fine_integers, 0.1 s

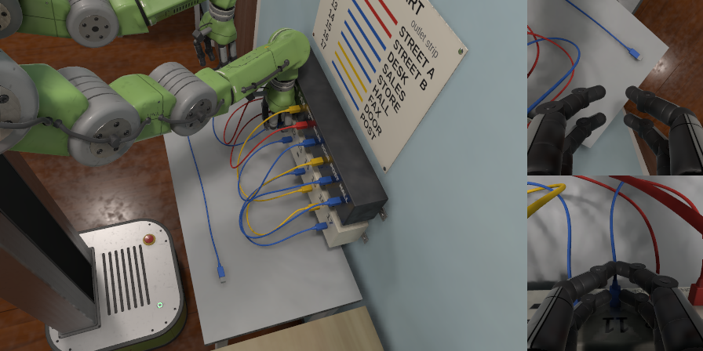R 558 93 117, -1 0 -100, 2 100 0, 0, tips 19 -3 146, 18 6 146, -18 11 145, -18 -12 145. L 435 279 187, -14 0 -99, -56 83 8, 22, tips 19 19 146, 18 -19 146, -18 -18 147, -18 19 147. Base. Camera 257 -530 925, 23 49 -84, 95 -29 10
55806,9320,11747,-287,-31332,61,0,1880,-338,14602,1842,551,14650,-1842,1113,14494,-1842,-1183,14481,43536,27902,18726,8858,-28734,-659,2157,1862,1892,14641,1842,-1865,14650,-1842,-1838,14677,-1842,1883,14667,0,0,0

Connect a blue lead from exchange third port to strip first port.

55745,9328,11645,-263,-31316,60,0,1854,2766,12337,1842,-3790,11146,-1842,-2977,11574,-1842,2910,11691,43634,27921,18672,8856,-28724,-661,2127,1866,1887,14645,1842,-1916,14666,-1842,-1827,14682,-1842,1888,14676,15,-1,-2
